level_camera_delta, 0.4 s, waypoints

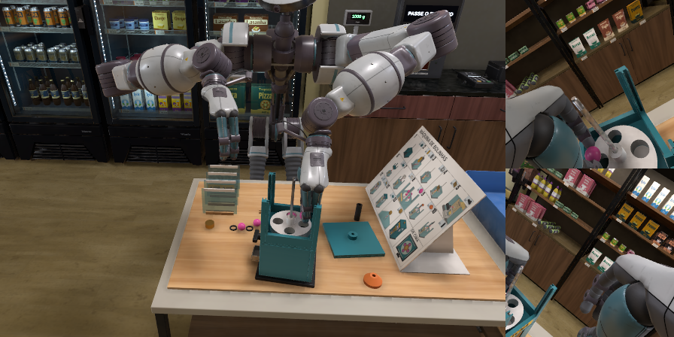R -57 426 825, 5 95 -30, 14 -31 -94, 20, tips 22 38 153, 34 78 154, 9 79 154. L 145 570 764, -5 100 -7, 1 7 100, 10, tips 21 -36 153, 24 -76 155, 9 -56 79. Base. Camera 764, 1 50 87, 100 -1 0

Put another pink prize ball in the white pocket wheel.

R500500500501500500501t500500500m500500500 L500505500500500500490t501491498i502510497m500500500 B500500501
